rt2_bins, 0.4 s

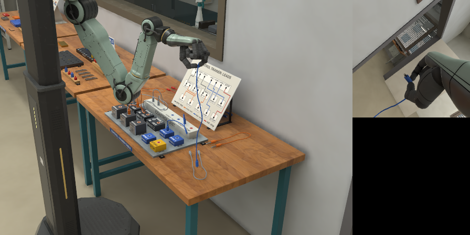R 367 -501 495, 7 -55 -83, 54 -68 50, 0, tips 23 42 129, 25 67 131, 8 54 76, -14 52 67. Base. Camera -577 -1845 1078, 48 76 -44, 85 -53 1

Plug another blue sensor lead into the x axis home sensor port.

0 128 128 130 128 127 128 254 128 128 128 128 128 128 128 128 128 128 128 128 128 128 128
